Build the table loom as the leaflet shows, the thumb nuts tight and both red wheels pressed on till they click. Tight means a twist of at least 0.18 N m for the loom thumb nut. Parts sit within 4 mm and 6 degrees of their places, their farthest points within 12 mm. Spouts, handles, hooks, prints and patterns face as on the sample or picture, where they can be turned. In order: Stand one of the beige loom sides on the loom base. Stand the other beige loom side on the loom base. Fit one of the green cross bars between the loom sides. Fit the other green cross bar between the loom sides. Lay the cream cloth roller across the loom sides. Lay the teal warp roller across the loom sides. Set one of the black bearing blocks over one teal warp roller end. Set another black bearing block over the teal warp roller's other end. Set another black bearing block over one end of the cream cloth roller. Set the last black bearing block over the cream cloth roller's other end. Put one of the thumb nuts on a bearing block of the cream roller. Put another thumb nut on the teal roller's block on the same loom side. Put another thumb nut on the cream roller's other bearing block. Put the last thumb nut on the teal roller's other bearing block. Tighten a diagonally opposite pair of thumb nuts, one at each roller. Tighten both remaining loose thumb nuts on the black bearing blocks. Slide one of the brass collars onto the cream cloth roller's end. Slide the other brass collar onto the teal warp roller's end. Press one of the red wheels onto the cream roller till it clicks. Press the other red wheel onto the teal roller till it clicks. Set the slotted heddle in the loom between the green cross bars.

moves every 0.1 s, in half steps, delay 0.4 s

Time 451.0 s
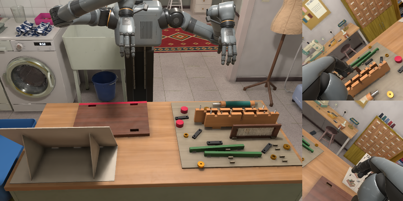C537 R479614508500600499505499400096t517487622i529606624m506607625r482607621e393593547 L588632525500600500496500600096t517513622i529394623m506393625r482393621e604643615

hold
hold
R482484497500502500500 L484498487499500492500t500496501i500504501m500504500r500505500
R461472493500504500500 L467502470501500482500t500491502i499509501m500510500r501510500
R427480487500506500500 L448522450501500472500t500489501i499511501m500512500r501512500
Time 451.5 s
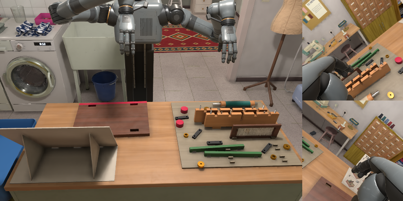C537 R479612508500600499505499400096t517487622i529606624m506607625r482607621e392589547 L589630524500600500496500600096t517513622i529394623m506393625r482393621e604639616

R402496483500510500500 L434544438500500464500t500488501i499512500m500512500r501512500
R389506483500512500500 L432558437501500462500t500488500i499512500m500512500r501512500e505454440
R388514488500510500500 L435564440500502464500t500488500i499512500m500512500r501512500e488494421
R390520493500510500500 L438570438500502465500t500488500i499512500m500512500r501512500e474512406
R391524497502512500500 L436574438500500465500t500489500i499512500m500512500r501512500e462524402
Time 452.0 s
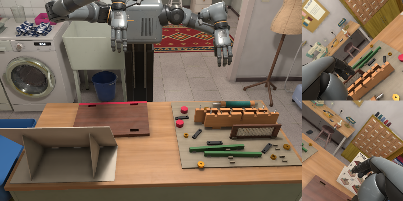C537 R468608506500600499501499400096t517487622i529606623m506607625r482607621e387589551 L581634517516599501495499600083t517503624i528404625m506403625r483404621e606632612

R388528501502512500500 L437578440500500465500t500490500i499512500m500512500r501512500
R388530503500512500500 L437580442500502465500t500491500i500505500m500505500r500505500
R387532507500512500500 L438584447502502468500t500497500i500504500m500505500r500505500
R390534511500512500500 L444586450501502470500t500497500m500503500
R393536518500512500500 L455586458501502474500t500500499m500501500
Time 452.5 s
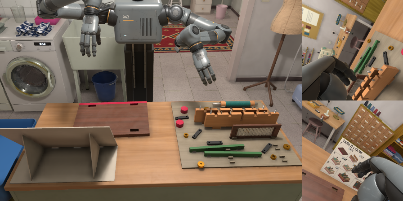C537 R437613503500600499490500401096t517487622i529606623m506607625r482607621e367591571 L565652500549587503495499600048t517486624i526423625m506421625r485422621e602629590

R393536520500512500500 L465580467500502480500t500490498i499507499m500503499
R394538524500512502500 L479564480500502490500t500499500i500501500m500501500
R396540526500512502500 L490546490499502496500t500493499i500504499m500503499
R397544531500512500500e522468571 L496524497t500502501i500497500m500500501
R399546533500510500500 L500508500500500500500
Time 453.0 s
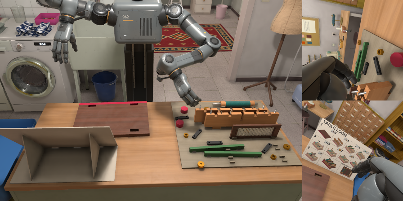C537 R409622505500600499480500402096t517487622i529606623m506607625r482607621e358585600 L553672487571571504496499600035t517480624i526428625m506428625r485429621e585639570

R400550535500510500500
R404554536500512500500
R415558536500510500500
R429558532500508500500
R451550522500506502500
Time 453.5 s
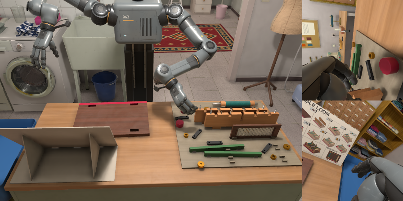C537 R378635514500600499469499405096t517487622i529606623m506607625r482607621e364574621 L550683484575566503496500600030t517476623i526430624m506429625r485429621e579644567

R476538512
R493522505
R500508502
hold
hold
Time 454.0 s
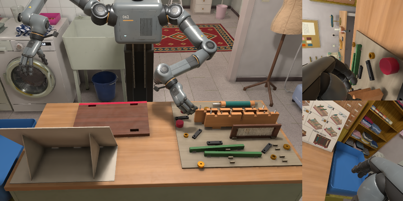C537 R359650521500600499462499407096t517487622i529606623m506607625r482607621e367571628 L550682484575567503496500600031t517477624i526429624m506429625r485429621e580644567

hold
L510512500
L522524500
L530530501e514498513
L530528501
L528526501
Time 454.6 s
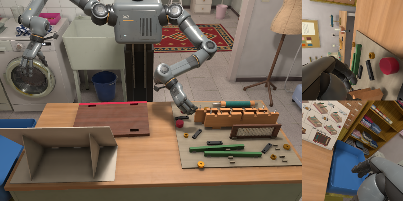C537 R358652522500600499462499407096t517487622i529606623m506607625r482607621e367571627 L550683484574567503497500600031t517477624i526429624m506429625r485429621e580644567

L522520500
L512510500
hold
hold
hold
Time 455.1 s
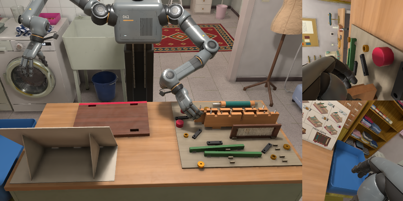C537 R359652522500600499462499407096t517487622i529606623m506607625r482607621e367571627 L558690484575567503496500600031t517477624i526429624m506429625r485429621e583644571

Lt500495500i500504500m500506499r500505500
hold
Lt500495500m500506500r500505500
Lt500496500i500504500m500505500r500505500
Lt500496500i500504500m500505500r500505500
Lt500496500m500505500r500505500
Lt500495500i500504500m500505500r500505500
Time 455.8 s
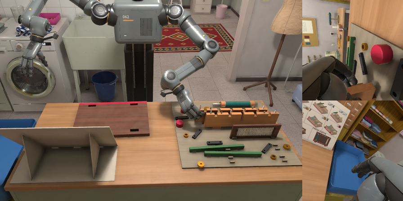C537 R359652522500600499462499407096t517487622i529606623m506607625r482607621e367571627 L559691484575567503496500600025t517474624i525432624m506433624r486432621e583644572

Lt500501500i500504500m500500499r500505500
Li500504500m500499499r500503500
Lt500500499i500504500r500500499
Li500504500
Lt501483496i500506498m500503499r500503499
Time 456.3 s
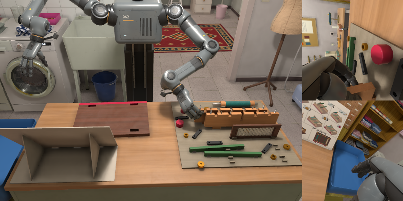C537 R359652522500600499462499407096t517487622i529606623m506607625r482607621e367571627 L559691484575567503497500600015t517470624i525437624m506439625r486439621e583644571

Lt503469489i499513494m500508497r500503499
Lt505460481i498519491m500511496r500505498
Li498521490r501506498
Li498522490m500511496
hold
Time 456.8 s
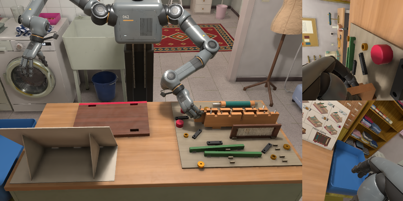C537 R359652522500600499462499407096t517487622i529606623m506607625r482607621e367571627 L559691484574567503497500600014t517470624i525441625m506439624r486440621e583644572

Lm500511495
Lr501507497
L501500506500502502500
L501500518500506502500
L499500528500508500500
L498500532500510500500
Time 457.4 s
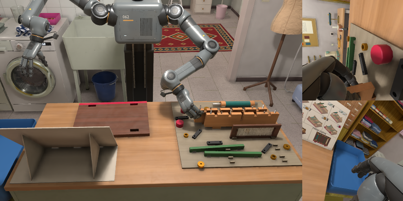C537 R359652522500600499462499407096t517487622i529606623m506607625r482607621e367571627 L558691484575567503497500600010t517467623i525440624m506440624r486440621e583644572

L501500531500512500500
L501500531500512500500
L499500530500510500500
L499500530500510500500
L499500530500510500500e521484520
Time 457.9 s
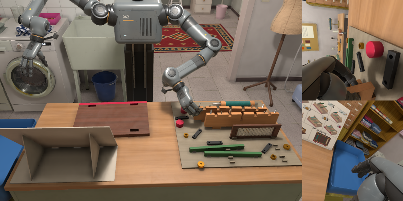C537 R359652522500600499462499407096t517487622i529606623m506607625r482607621e367571627 L558691490574567497504500600010t517467623i525440624m506440624r486441621e588643576

L499500528500510500500
L500500520
L501500508502502500500
hold
L500500500
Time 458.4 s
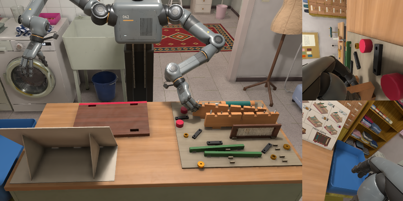C537 R359652522500600499462499407096t517487622i529606623m506607625r482607621e367571627 L558691498573567489515500599010t517467623i525440624m506440624r486441621e594641583

hold
Lt502481493i499512496m500506498r500503499
Lt499500500i500501500m500501500r500501500
Lt500501500i500499500m500499500r500499500
Lt500501500i500498500m500498500r500498500
Lt500500499i500498500m500497500r500497500
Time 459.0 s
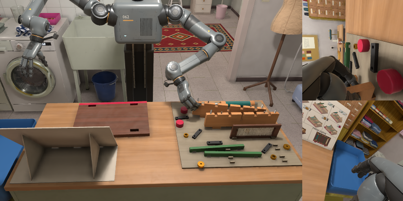C537 R359652522500600499462499407096t517487622i529606623m506607625r482607621e367571627 L558691500573567488517500599010t517467623i525440624m506440624r486441621e596639585

Lt500501500i500497500m500497500r500497500
Lt500508500i501492500m500491500r499491500
Lt500509500i501492500r499491500
Lt500507500
Lt500502500
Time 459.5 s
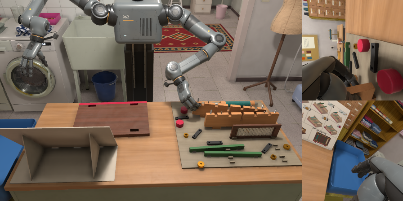C537 R359652522500600499462499407096t517487622i529606623m506607625r482607621e367571627 L558691500573567488517500599016t517470623i525438625m506438624r486438621e596639585

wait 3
L500498500
L500496500
L500494498
L500482500
L500460500
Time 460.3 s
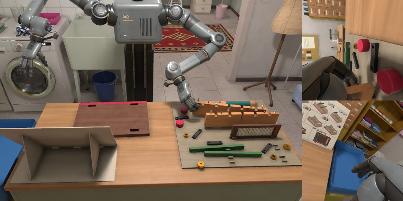C537 R359652522500600499462499407096t517487622i529606623m506607625r482607621e367571627 L558691500573567488517500599032t517478624i526429625m506429624r485429621e596639585

L504442501500500502500
L510436500501500504500
L529440495503500517500
L554452491504498533500
L573466488507498544500e542422560
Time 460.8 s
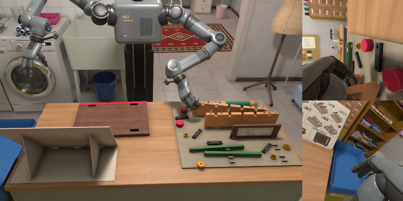C537 R359652522500600499462499407096t517487622i529606623m506607625r482607621e367571627 L558686500573567488517500599032t517478624i526429625m506429624r485429621e596638585

L580476486508500548500e536416563
L582484486507500550500e524420557
L584492486509498552500
L582500486507498552500
L575510487506498548500
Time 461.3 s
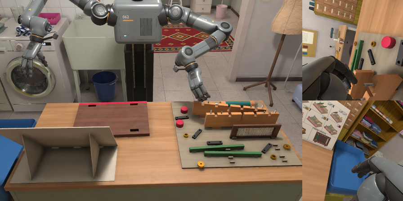C537 R358652522500600499462499407096t517487622i529606623m506607625r482607621e367571627 L568673498556582491516500599032t517478624i526429625m506429624r485429621e605623594

L561518488506498538500
L540524493504500525500
L519522497502500514500
hold
L500502500
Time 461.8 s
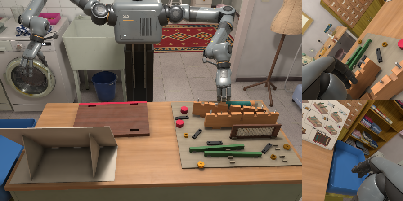C537 R359652522500600499462499407096t517487622i529606623m506607625r482607621e367571627 L589672495513599499515499599032t517477624i526429625m506429624r485429621e608607605

hold
hold
L502514502
L503528505
L504538503
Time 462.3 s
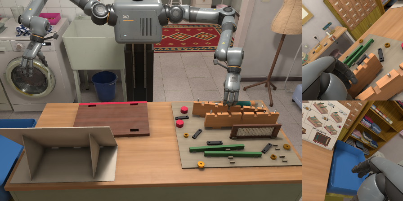C537 R359652522500600499462499407096t517487622i529606623m506607625r482607621e367571627 L594676493500600500515500599032t517477624i526429625m506429624r485429621e608609604

L502540502
L500536500
L500528500
L498516500
hold
